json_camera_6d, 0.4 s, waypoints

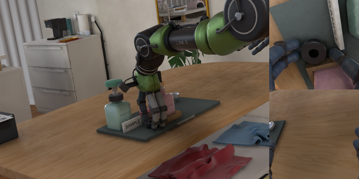R 383 -141 1525, -69 55 46, 53 -3 85, 126, tips 0 -75 146, 12 74 147, -12 74 147. L 48 85 1231, 13 96 24, -41 -16 90, 50, tips 0 34 146, 12 -33 146, -12 -33 147. Base. Camera 407, -14 -96 -23
{"right": {"position": [0.383, -0.141, 1.525], "rotation": [-0.485, -0.831, 0.271, 0.532, -0.035, 0.846], "gripper": 0.126, "thumb": [0.000, -0.075, 0.146], "index": [0.012, 0.074, 0.147], "middle": [-0.012, 0.074, 0.147]}, "left": {"position": [0.048, 0.085, 1.231], "rotation": [-0.900, 0.217, -0.378, -0.415, -0.162, 0.895], "gripper": 0.050, "thumb": [0.000, 0.034, 0.146], "index": [0.012, -0.033, 0.146], "middle": [-0.012, -0.033, 0.147]}, "base": [0.000, 0.000, 0.000]}

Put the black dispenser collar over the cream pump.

{"right": {"position": [0.383, -0.141, 1.525], "rotation": [-0.486, -0.830, 0.272, 0.533, -0.035, 0.846], "gripper": 0.126, "thumb": [0.000, -0.075, 0.146], "index": [0.012, 0.074, 0.147], "middle": [-0.012, 0.074, 0.147]}, "left": {"position": [0.048, 0.086, 1.231], "rotation": [-0.900, 0.217, -0.378, -0.415, -0.162, 0.895], "gripper": 0.038, "thumb": [0.000, 0.027, 0.146], "index": [0.012, -0.026, 0.146], "middle": [-0.012, -0.026, 0.147]}, "base": [0.000, 0.000, 0.000]}
